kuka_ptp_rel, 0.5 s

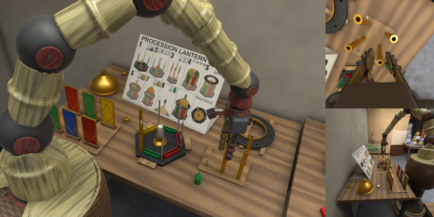R joints 35 22 33 85 0 39 15, 516 -335 123, 0 0 -100, -77 -64 0, 35. Torso joints 244. Base. Camera -234 -559 929, 64 42 -65, 58 -81 4

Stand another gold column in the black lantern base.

PTP_REL {A1 -0.03, A2 0.04, A3 -0.02, A4 -0.06, A5 0.01, A6 0.08, A7 0.03}
GRIP(7.7)
